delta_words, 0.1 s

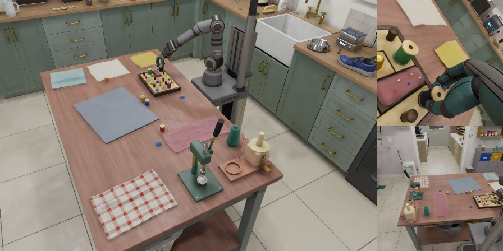R -157 1021 1815, 2 100 1, -72 1 69, 20, tips 13 23 104, 20 55 106, 6 57 105. Base. Camera 1084, 2 65 76, 100 -4 0

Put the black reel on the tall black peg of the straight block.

R up 1 close 15t500505499i500498499m500497499
